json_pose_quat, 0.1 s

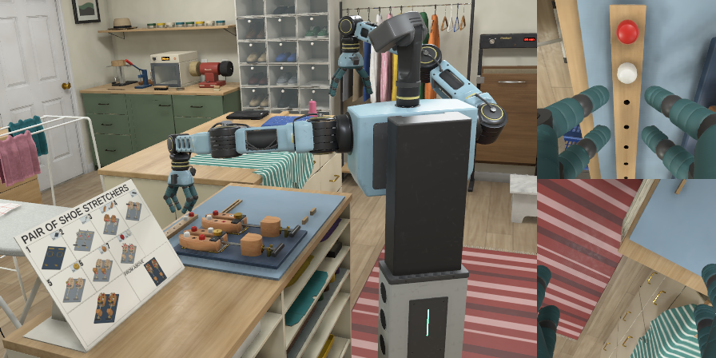R 464 58 1297, 1 1 -100, 0 100 1, 112, tips 19 -66 131, 19 66 131, -19 66 131, -19 -66 131. L 346 674 954, -12 6 -99, -47 -88 0, 26, tips 18 21 131, 19 -21 131, -19 -21 131, -19 21 131. Base. Camera -1408 498 1605, 95 -7 -31, -9 -99 -5
{"right": {"position": [0.464, 0.058, 1.297], "rotation": [0.007, 0.000, 1.000, 0.005], "gripper": 0.112, "thumb": [0.019, -0.066, 0.131], "index": [0.019, 0.066, 0.131], "middle": [-0.019, 0.066, 0.131], "ring": [-0.019, -0.066, 0.131]}, "left": {"position": [0.346, 0.674, 0.954], "rotation": [0.016, -0.968, 0.242, 0.068], "gripper": 0.026, "thumb": [0.018, 0.021, 0.131], "index": [0.019, -0.021, 0.131], "middle": [-0.019, -0.021, 0.131], "ring": [-0.019, 0.021, 0.131]}, "base": [0.000, 0.000, 0.000]}

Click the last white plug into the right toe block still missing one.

{"right": {"position": [0.464, 0.058, 1.296]}, "left": {"position": [0.346, 0.674, 0.953], "rotation": [0.018, -0.968, 0.243, 0.067]}}
